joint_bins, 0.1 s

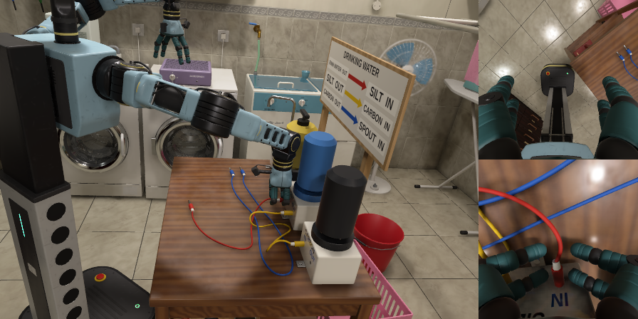R joints 80 93 -105 88 -89 64 141, 354 -571 24, 1 -1 -100, 83 55 0, 25, tips 19 -20 109, 19 21 109, -19 20 109, -19 -20 109. L joints 123 10 -97 73 -58 99 -26, 454 -6 373, 0 0 -100, 0 -100 0, 112, tips 19 66 131, 19 -66 131, -19 -66 131, -19 66 131. Torso joints 717. Base. Camera -528 -984 652, 75 49 -45, 58 -81 8

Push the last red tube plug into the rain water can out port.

129 130 129 131 127 129 129 53 128 128 128 128 128 128 128 128 128 128 128 128 128 128 128 128 128 128 128 255 128 128 128 128 128 128 128 128 128 128 128 128 128 128 128 128
